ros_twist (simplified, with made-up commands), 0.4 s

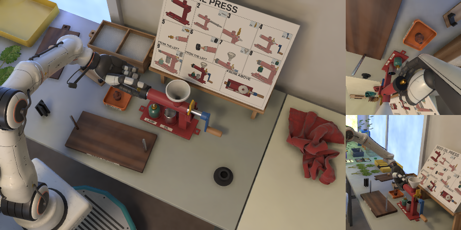R 601 -16 156, 24 -97 -1, 33 9 -94, 41, tips 10 34 175, 36 97 178, 8 96 177, -14 60 80, -31 59 72. Base. Camera 127 -540 1307, 36 29 -89, 62 -78 0

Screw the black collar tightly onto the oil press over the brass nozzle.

twist: {linear: {x: -0.005, y: 0.021, z: 0.001}, angular: {x: 0.00, y: 0.00, z: 0.00}}
gripper: {position: 0.046}
thumb: {thumb_x: -0.032, thumb_y: -0.045, thumb_z: 0.006}
index: {index_x: 0.006, index_y: 0.024, index_z: 0.005}
middle: {middle_x: 0.000, middle_y: 0.020, middle_z: 0.006}
ring: {ring_x: 0.000, ring_y: -0.003, ring_z: 0.003}
little: {little_x: -0.002, little_y: 0.002, little_z: 0.001}
cmd_vel: {linear: {x: 0.000, y: 0.000}, angular: {z: 0.000}}
